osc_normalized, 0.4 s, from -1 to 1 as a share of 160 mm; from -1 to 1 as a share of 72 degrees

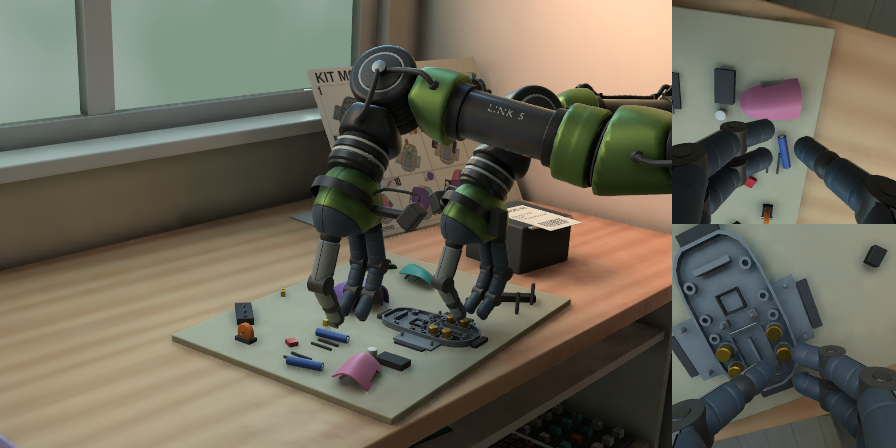R 362 131 46, 1 -2 -100, -29 -96 2, 12, tips 0 -15 145, 12 14 147, -12 14 146. L 404 330 92, 0 0 -100, -3 100 0, 14, tips 0 16 146, 12 -15 147, -12 -15 147. Base. Camera -137 1069 457, 58 -77 -29, -79 -61 3

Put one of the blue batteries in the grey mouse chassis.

[0.020, -0.025, 0.039, 0.000, 0.000, 0.000, 0.81, 0.000, 0.000, 0.000, 0.000, 0.000, 0.000, 0.000, 0.010, -0.002, 0.021, 0.001, 0.029, 0.000, 0.000, -0.021, 0.75, 0.000, 0.012, 0.000, 0.000, -0.014, 0.000, 0.000, -0.015, 0.000, 0.000, 0.000, 0.000]
